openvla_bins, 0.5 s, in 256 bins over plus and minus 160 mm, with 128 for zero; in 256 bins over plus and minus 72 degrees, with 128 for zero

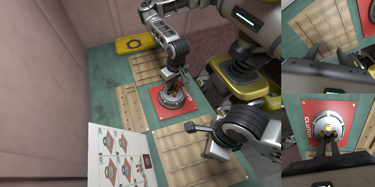R 148 -40 618, 9 54 84, -86 47 -21, 18. L 222 172 429, 9 54 84, 45 -77 45, 60. Base. Camera 599, -9 -54 -84

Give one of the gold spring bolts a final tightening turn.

128 126 118 126 116 108 41 128 128 128 128 128 128 138 128 128 128
